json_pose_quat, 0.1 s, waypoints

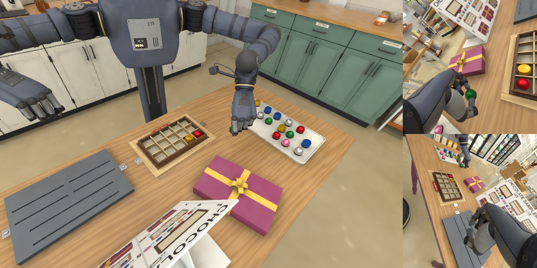R 500 -300 179, 0 0 -100, 50 87 0, 0, tips 17 35 107, 18 58 108, 7 43 74, -10 40 66, -21 39 60. L 576 206 63, 0 0 -100, -92 39 0, 13, tips 17 -26 107, 18 -65 109, 7 -44 66, -10 -42 59, -22 -40 53. Base. Camera 966 -67 515, -64 26 -72, 33 94 4
{"right": {"position": [0.500, -0.300, 0.179], "rotation": [0.000, -0.258, -0.966, 0.000], "gripper": 0.000, "thumb": [0.017, 0.035, 0.107], "index": [0.018, 0.058, 0.108], "middle": [0.007, 0.043, 0.074], "ring": [-0.010, 0.040, 0.066], "little": [-0.021, 0.039, 0.060]}, "left": {"position": [0.576, 0.206, 0.063], "rotation": [0.001, -0.552, 0.834, -0.001], "gripper": 0.013, "thumb": [0.017, -0.026, 0.107], "index": [0.018, -0.065, 0.109], "middle": [0.007, -0.044, 0.066], "ring": [-0.010, -0.042, 0.059], "little": [-0.022, -0.040, 0.053]}, "base": [0.000, 0.000, 0.000]}

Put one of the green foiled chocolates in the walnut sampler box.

{"right": {"position": [0.501, -0.300, 0.179], "rotation": [-0.002, -0.257, -0.966, 0.001], "middle": [0.006, 0.044, 0.074], "ring": [-0.010, 0.040, 0.065], "little": [-0.022, 0.040, 0.059]}, "left": {"position": [0.560, 0.130, 0.063], "rotation": [0.002, -0.555, 0.832, 0.000], "gripper": 0.000, "thumb": [0.017, -0.029, 0.105], "index": [0.018, -0.060, 0.107], "middle": [0.007, -0.044, 0.067], "little": [-0.021, -0.040, 0.054]}}
